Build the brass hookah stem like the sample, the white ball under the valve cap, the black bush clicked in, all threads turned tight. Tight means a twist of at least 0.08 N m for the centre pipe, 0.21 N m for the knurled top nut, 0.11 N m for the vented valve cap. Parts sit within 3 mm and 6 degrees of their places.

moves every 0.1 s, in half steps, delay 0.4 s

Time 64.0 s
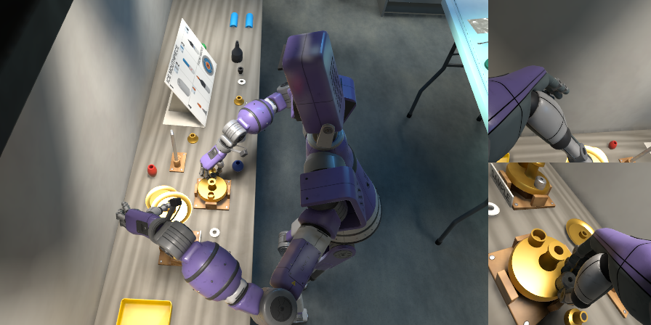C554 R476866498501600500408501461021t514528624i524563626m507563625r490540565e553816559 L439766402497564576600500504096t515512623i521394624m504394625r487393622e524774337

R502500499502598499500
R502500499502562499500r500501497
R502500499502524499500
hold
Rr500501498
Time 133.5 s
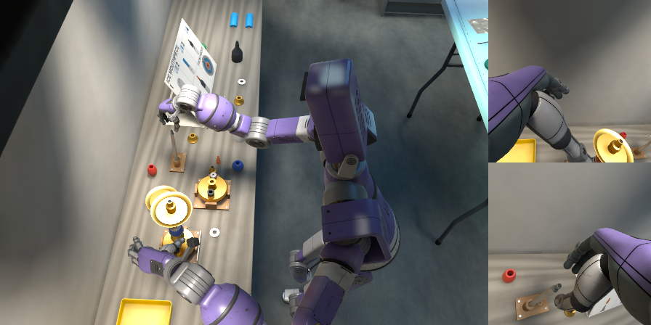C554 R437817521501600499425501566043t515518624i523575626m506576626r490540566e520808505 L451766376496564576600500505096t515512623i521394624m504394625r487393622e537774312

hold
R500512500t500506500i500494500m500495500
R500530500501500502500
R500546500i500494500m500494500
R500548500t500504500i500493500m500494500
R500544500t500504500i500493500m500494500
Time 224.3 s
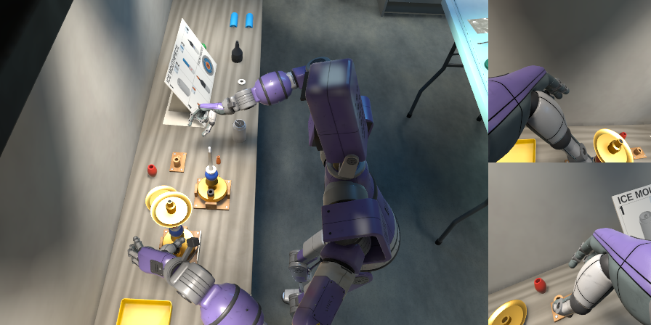C554 R460833528450567445422493562038t515511624i515582625m507544574r490540566e574781553 L451766376497564576600500505096t515512623i521394624m504394625r487393622e537773313

R498496474496498498500
hold
hold
hold
hold
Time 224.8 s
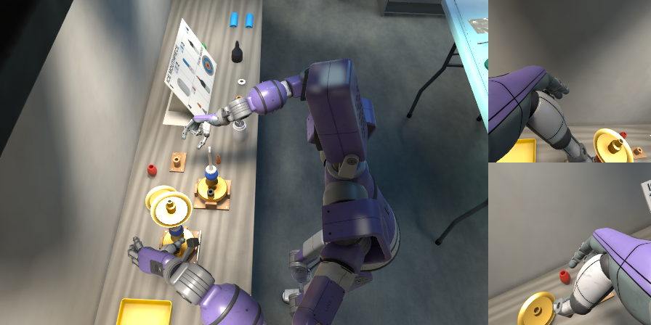C554 R457830511453565440421499561038t515511624i515582625m507544574r490540566e569789551 L451766376497564576600500505096t515512623i521394624m504394625r487393622e537774313

hold
B501497500
B503491500
B506483500
R498502504 B509476500
B511471500
B511468500
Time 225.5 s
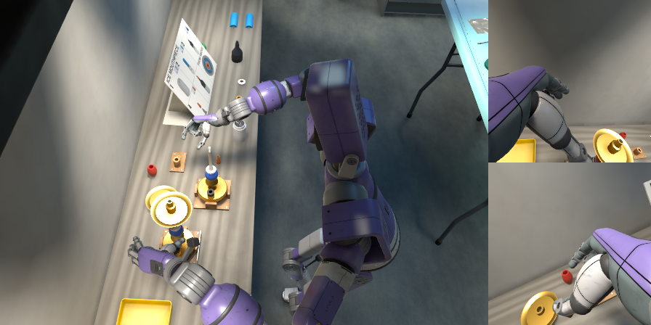C554 R457830511454564439420500560038t515511624i515582625m507544574r490540566e569789551 L451766376496564577600500505096t515512623i521394624m504394625r487393622e536773313

B512465500
B513464500
B513465500
B512466499
B511469500
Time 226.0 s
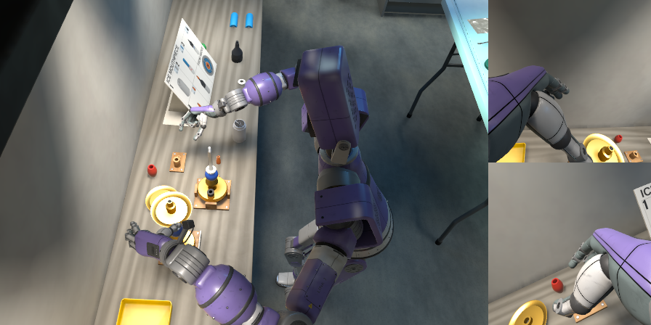C554 R453830523454564439420500560038t515511624i515582625m507544574r490540566e565789563 L447766389497564576600500505096t515512623i521394624m504394625r487393622e533773325

B509475500
B507480500
B505487500
B502493500
hold
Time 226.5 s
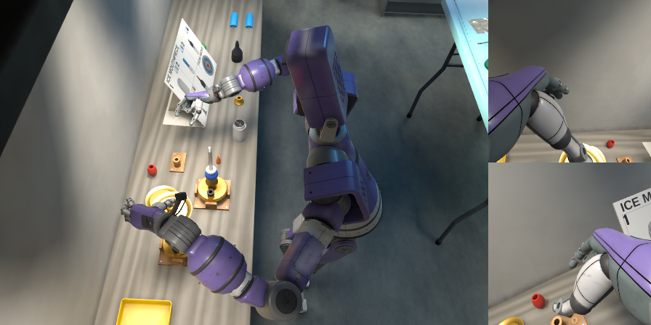C554 R447830542454564439420500561038t515511624i515582625m507544574r490540566e559789581 L441766407497564576600500505096t515512623i521394624m504394625r487393622e527773343

hold
hold
hold
hold
hold
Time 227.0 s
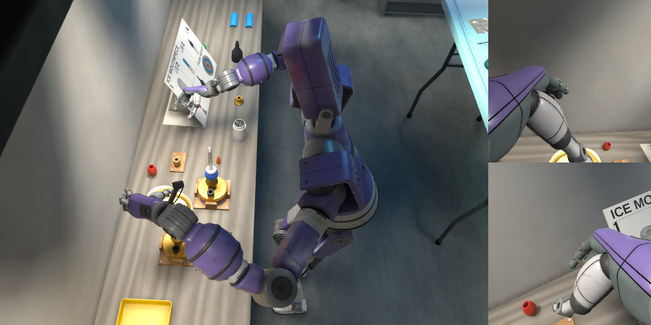C554 R445830548454564439420500560038t515511624i515582625m507544574r490540566e557789587 L440766414497564576600500505096t515512623i521394624m504394625r487393622e525773349

hold
R484524482505502496500t500499500i500502500
R465552461508504494500t500496500i500505500
R449574441511504491500
R442582434514506489500
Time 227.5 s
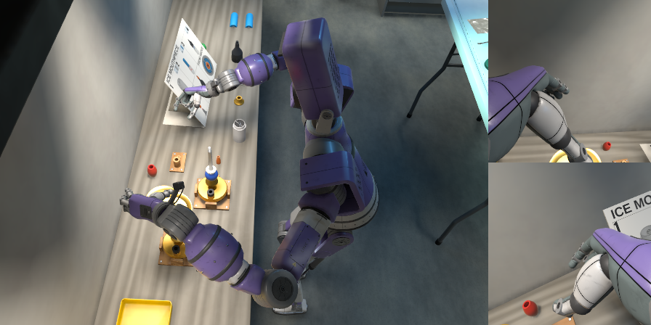C554 R445830548454564439420500560038t515511624i515582625m507544574r490540566e557789587 L440766413497564576600500505096t515512623i521394624m504394625r487393622e525773349

R439590428516506488500
R439590428516506488500t500499500
R442590431514506489500e426554411
R444588434513508487500
R453576445513506490500
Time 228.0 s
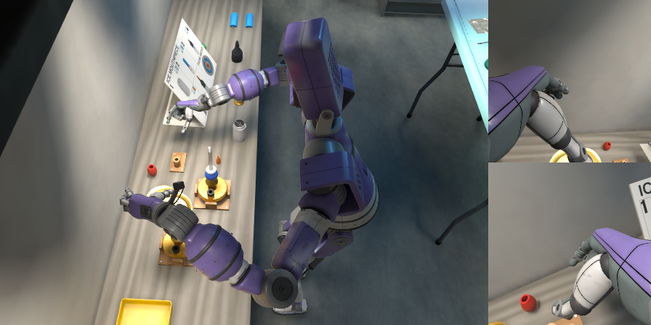C554 R436843538456571445422500563043t515507624i515587625m507544574r490540566e547806577 L440766413497564576600500505096t515512623i521394624m504394625r487393622e525773349

R465558461510504493500
R481534479
R495512494502502499500
hold
hold
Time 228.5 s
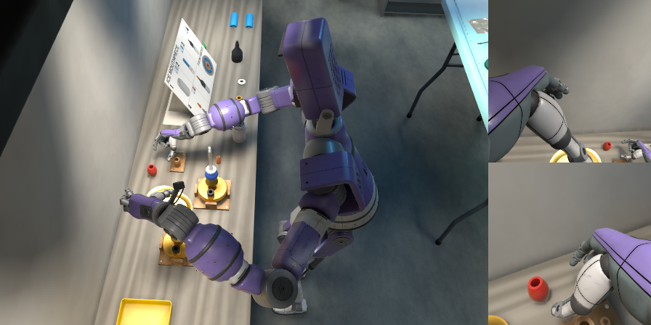C554 R422865521461581456425500566045t515506624i515587625m507544574r490540566e529819554 L440766413497564576600500505096t515512623i521394624m504394625r487393622e525773349

hold
hold
R487510490t500505500i500495500
R477520477
R471524469i500495500
R475520474t500504500i500495500
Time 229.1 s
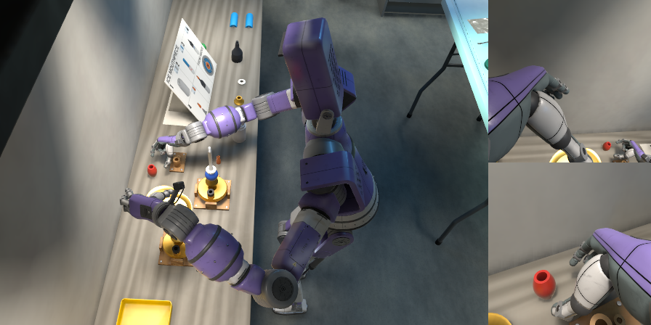C554 R420870519462583459426500567045t515506624i515587625m507544574r490540566e527821550 L440766413497564576600500505096t515512623i521394624m504394625r487393622e525773349

R479520479t500504500i500495500
R483516481i500495500
R489512486t500504500i500495500
Rt500504500i500495500
Rt500504500i500495500
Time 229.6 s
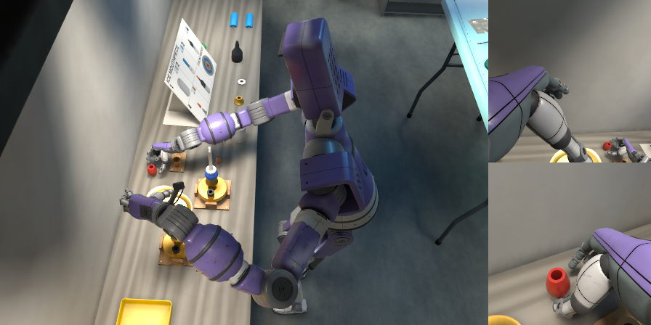C554 R415874513462583459426500567035t515512624i515580625m507544574r490540566e522821542 L440766413497564576600500505096t515512623i521394624m504394625r487393622e525773349

Rt500504500i500495500
Rt500504500i500495500
Rt500504500i500495500
Rt500500499i500499500
Rt500504499i500495499r500500499
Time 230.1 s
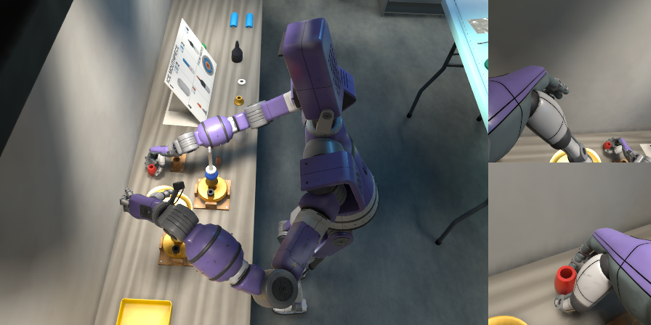C554 R413876511462583459426500567026t515517624i515573626m507544574r490540566e519821538 L440766413497564576600500505096t515512623i521394624m504394625r487393622e525773349

Rt501509499i501491498m500500497r500500497
Rt501512498i501489497
Rm500500497r500500497
Rt501512498i501488497m500500497r500500497
R500496500m500500497
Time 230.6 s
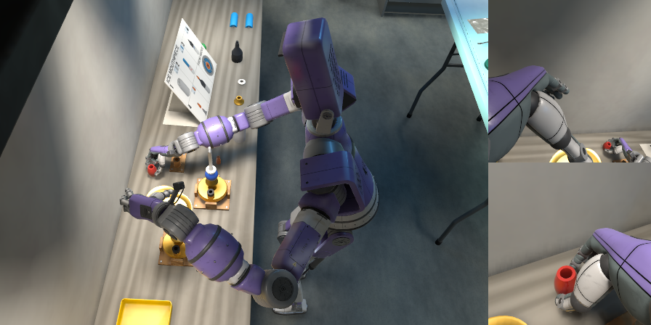C554 R413876511462583459426500567023t515519624i515570626m507544574r490540566e519821538 L440766413497564576600500505096t515512623i521394624m504394625r487393622e525773349

R500476500m500500497r500500497
R506452501500496500500m500500497r500500497e503490530
R522432496501486502500e514484555
R543424490500472500500m500500497r500501497
R560414486500462500500
R571404483500454500500
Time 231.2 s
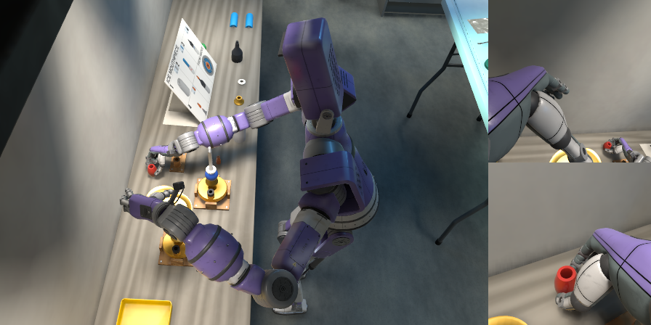C554 R413875511462583459426500567022t515520624i515569625m507544568r490541561e520821539 L440766413497564576600500505096t515512623i521394624m504394625r487393622e525773349

R577398481502450499500m500501498r500501499
R575398483500450497500
R575398483499450498500
R574400481499450498500e516428563
R574396481499450498500
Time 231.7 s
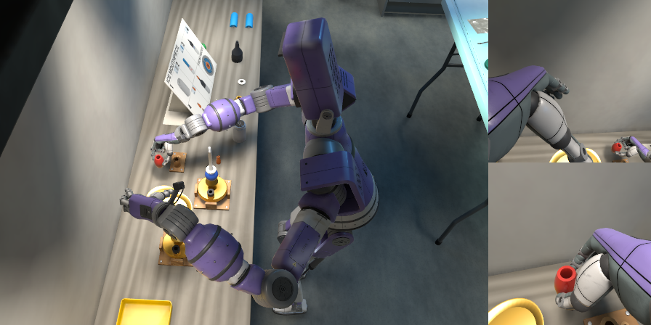C554 R425854508473583451412499547022t515520624i515569625m507544564r490541557e526815557 L440766413497564577600500505096t515512623i521394624m504394625r487393622e525773349

R575394480499448498500
R575398480499450498500
R574396481497450500500
R571400481497452500500
R567406482499454498500
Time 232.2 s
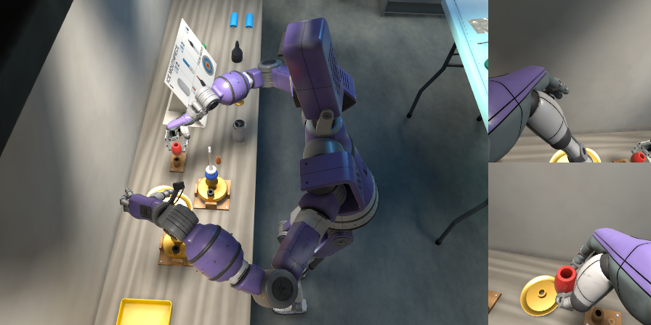C554 R445829504496584445400499507022t515520624i515569625m507545563r490542556e531798574 L440766413497564577600500505096t515512623i521394624m504394625r487393622e525773349

R556422484499462498500
R540442489499472498500
R521468494
hold
R502498499500498500500
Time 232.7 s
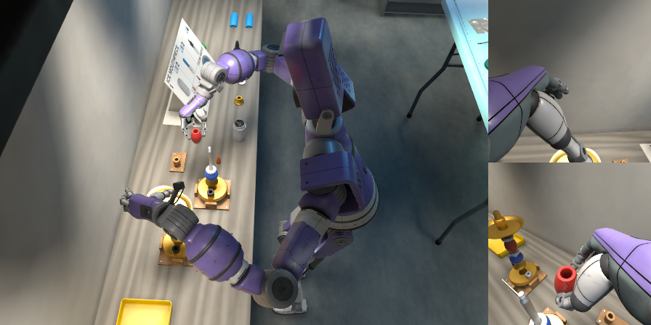C554 R464804499519583448406500466022t515520624i515569625m507545563r490542556e532787580 L440766413497564577600500505096t515512623i521394624m504394625r487393622e525773349

R500500500
hold
R500500497
R509502478499500498500
R518504458t500512498r499501500
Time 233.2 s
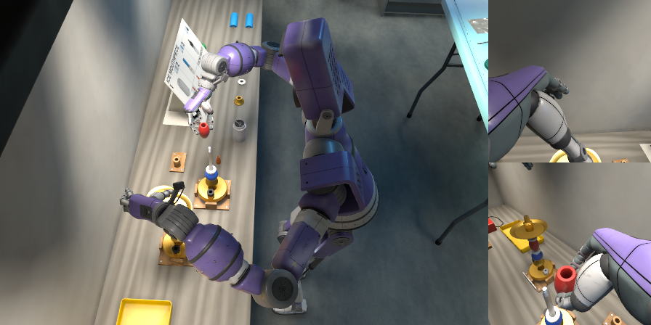C554 R470796498526583451411500454022t515520624i515569625m507545563r490542556e530784580 L440766413497564576600500505096t515512623i521394624m504394625r487393622e525773349

R521506449
R519510453
R512518470
R504524489
R502528499
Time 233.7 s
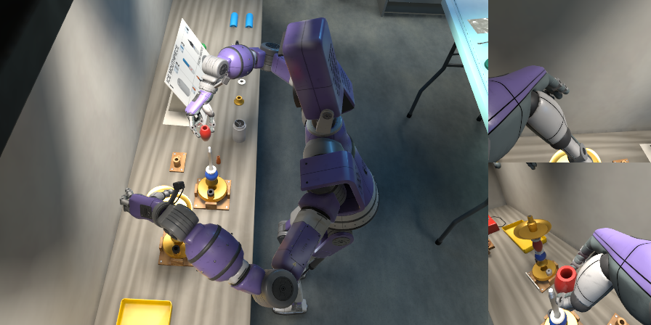C554 R472797494526583451411500454022t515520624i515569625m507545563r490542556e529785579 L440766413497564576600500505096t515512623i521394624m504394625r487393622e525773349

R500530500
R500532500
R500538500
R500556500
R500574500
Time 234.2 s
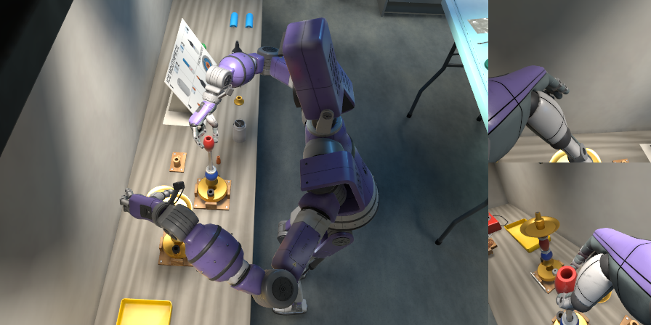C554 R475802487526583451411500454022t514520624i515569625m507545563r489543556e528788577 L440766413497564576600500505096t515512623i521394624m504394625r487393622e525773349

R500584500e520524500
R500586500e519522498
R500578500
R500562500
R500540500
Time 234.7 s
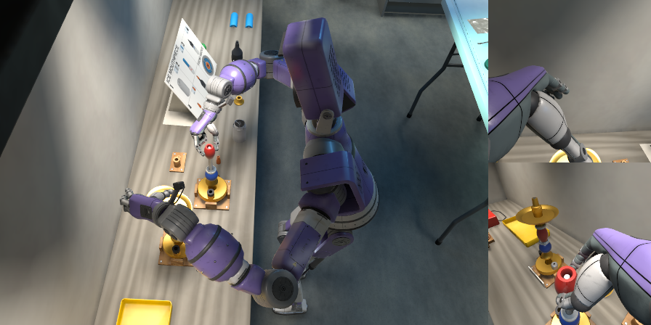C554 R475814487526583451411501454022t514520624i515568625m507545563r489543556e531793577 L440766413497564576600500505096t515512623i521394624m504394625r487393622e525773349

hold
hold
hold
R499502498t501509499i502492499
Rt500503500i500497500
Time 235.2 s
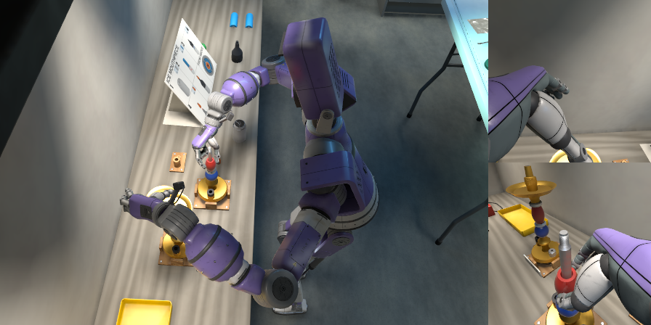C554 R475832487526583450411500454022t514520624i515568625m507545563r489543556e535798577 L440766413497564576600500505096t515512623i521394624m504394625r487393622e525773349

Rt500499500i500501500
R498500504
R487490525t500499500i500502500
R476480551500504500500t500498500i500503500
R481490573493516498500t500495500i500508500m500500502r500499501
R493510586488532494500t500490500i500513500m500499506r500499505
R507534598484552495500t500489500i500514500m500498507r501497507
R518544605482564496500t500493500m500499507r501498507
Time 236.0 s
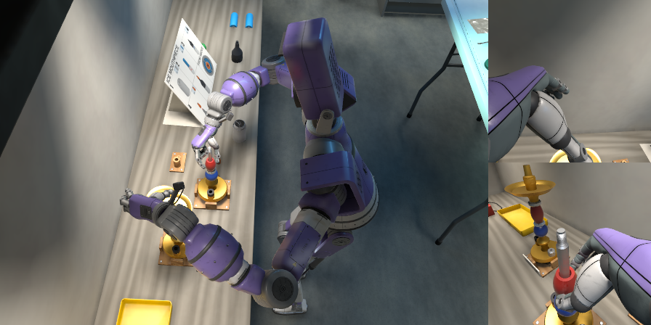C554 R474831489526583451411501454025t514518624i515570625m507545563r489543556e535798577 L440766413497564577600500505096t515512623i521394624m504394625r487393622e525773349

R523540589486556498500m499500506r501499505
R517528568490544500500t501499500r500500503
R512520554493536500500
R512520554494536499500m500500501
R513516550494532499500
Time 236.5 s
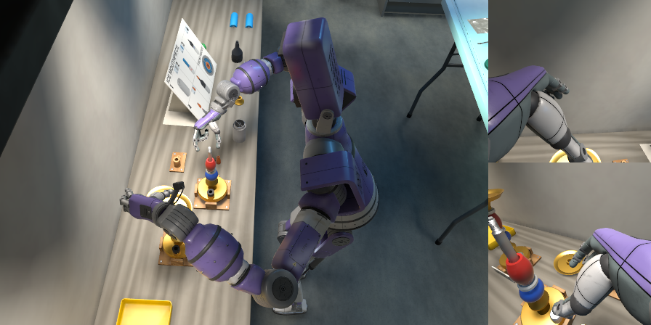C554 R472835511509576436401500486043t514507624i515586625m507543570r490540563e553787587 L440766413497564577600500505096t515512623i521394624m504394625r487393622e525773349

R514514547496530501500
R512512541497526500500
R511514540497526500500e533504500
R511512540498526501500e546524495
R513512546498528501500e558534490
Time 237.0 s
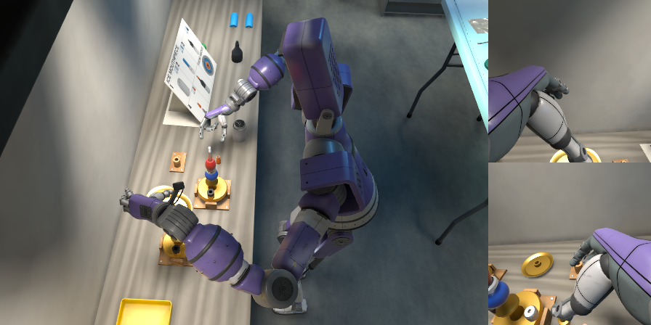C554 R475840526487572432402501520045t515506624i515587625m506544574r490540565e563777591 L440766413497564577600500505096t515512623i521394624m504394625r487393622e525773349

R518514569498542501500e586556477
R527520600498560501500e609570461
R537524620500572500500e615576446
R538522622500572500500
R537522620502568499500
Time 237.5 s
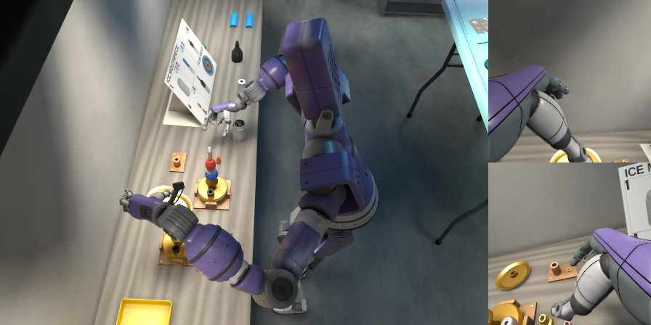C554 R477843537471570435409501542045t515506624i515587625m506543574r490540565e573779590 L440766413497564577600500505096t515512623i521394624m504394625r487393622e525773349

R536522622502568499500e549564442
R536522622502566499500e531558448
R536522616502564499500e514554456
R538526618502562499500e501554459
R540530618500562500500e489554463
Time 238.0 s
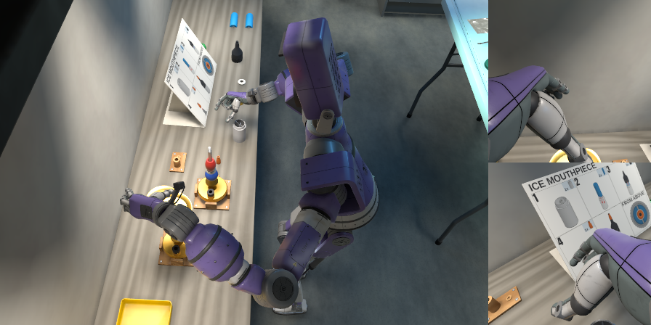C554 R484848567440570461446501584045t515506624i515587625m506543574r490540565e598796578 L440766413497564577600500505096t515512623i521394624m504394625r487393622e525773349

R541532615500560500500e480552467
R543540611500560500500e469550473
R542544607501558502500e460550475
R545552604501558502500e450550475
R546560596502556503500e443548476
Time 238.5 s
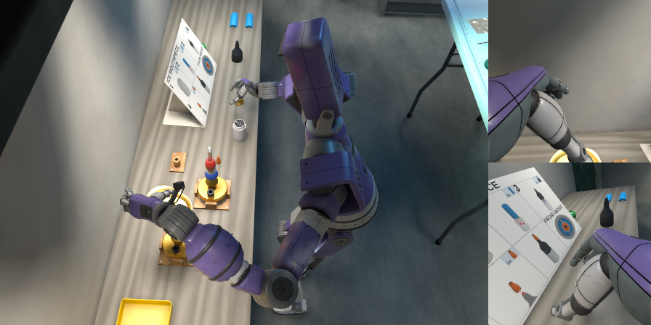C554 R493854599429570499499500600045t515506624i515587625m506543574r490540566e602809567 L440766413496564577600500505096t515512623i521394624m504394625r487393622e525773349

R544562587504552505500e439542479
R537560568504542505500
R527548548502530503500
R512528526503516500500
hold
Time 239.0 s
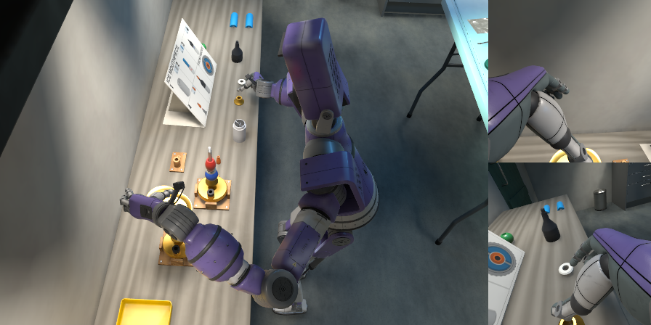C554 R506866628437569534548501588045t515506624i515587625m506543574r490540566e592821560 L440766413496564576600500505096t515512623i521394624m504394625r487393622e525773349

R497502500500502500500
hold
R497500500t500501500i501498500
R486506511501500502500t500505500i501495500
R471512525i500495500
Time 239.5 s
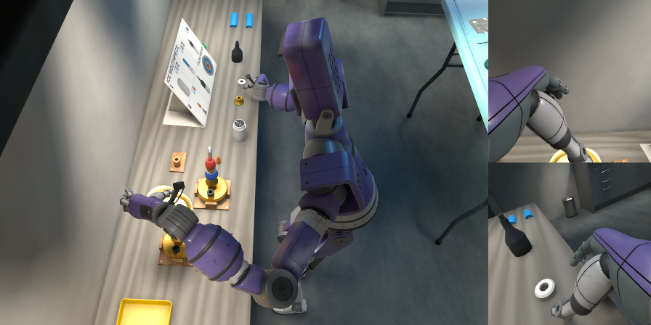C554 R513876640445567550567500574045t515506624i515587625m506543574r490540566e583827558 L440766413497564576600500505096t515512623i521394624m504394625r487393622e525773349

R465518530i500495500
R470518526t500504500i500496500
R474518522t500504500i500497500
R476518521
R484514515i500497500
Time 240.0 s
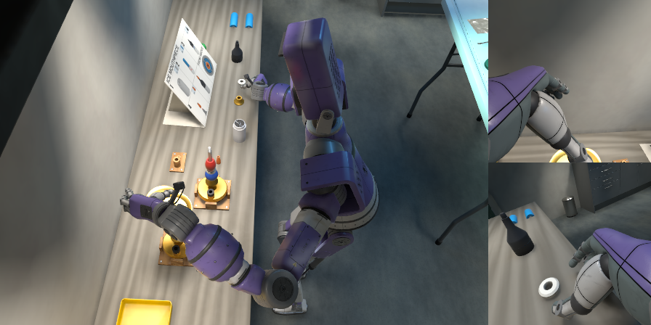C554 R510877642445567550567500574039t515509624i515583625m506543574r490540566e579827558 L440766413497564576600500505096t515512623i521394624m504394625r487393622e525773349

Rt500499500i500499500
Rt499502500i500498500
Rt499507499i500493499m500500498r500500499
Rt499510499i500490499m500500497r500500497
Rm500500497
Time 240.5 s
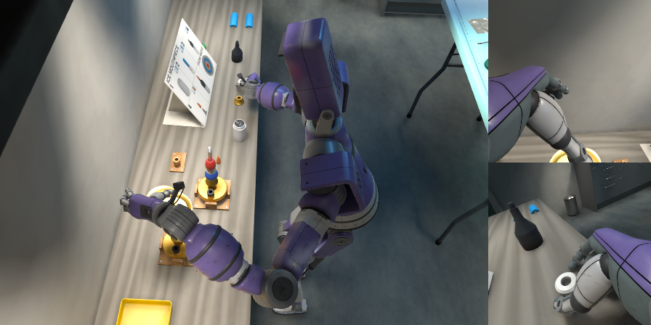C554 R503882648445567550568500574033t516514624i515579625m506543574r490540566e568827560 L440766413497564576600500505096t515512623i521394624m504394625r487393622e525773349

Rt499506500i500494500m500500497r500500497
Ri500497500m500500497r500500497
Ri500496500m500500497
R500502500t499504499i500495499m500500497r500501497
Rt499505499
